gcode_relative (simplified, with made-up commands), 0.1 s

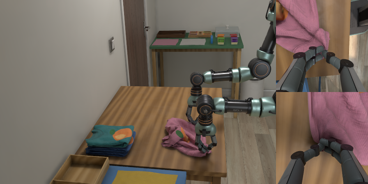R 486 -131 19, 3 21 -98, 99 14 6, 0, tips 0 -1 142, 12 2 142, -12 12 146. L 451 164 44, -4 -13 -99, -97 23 0, 0, tips 0 8 146, 12 -4 147, -12 -5 146. Base. Camera 545 1395 861, 14 -91 -39, -99 -13 -7

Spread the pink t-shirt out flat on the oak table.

T1 G91 G1 X0.0 Y0.0 Z0.5
T2 G91 G1 X-0.1 Y-0.2 Z1.1 A0.0 B0.0 C0.0 S0.3
